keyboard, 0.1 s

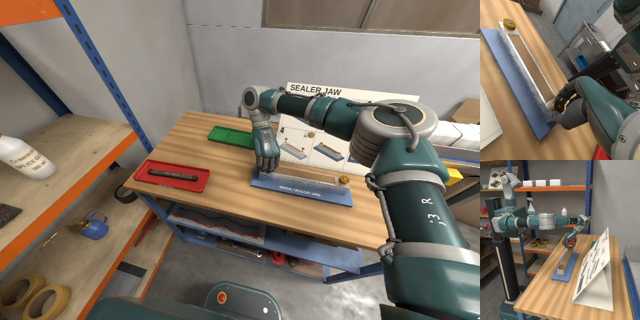R 97 435 365, 0 100 0, 28 0 -96, 22, tips 15 29 124, 21 65 125, 4 66 125, -13 61 121, -28 63 109. Base. Camera 519, 0 75 66, 100 0 0

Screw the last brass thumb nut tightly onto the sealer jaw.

> e10 x15 middle 0 -1 0
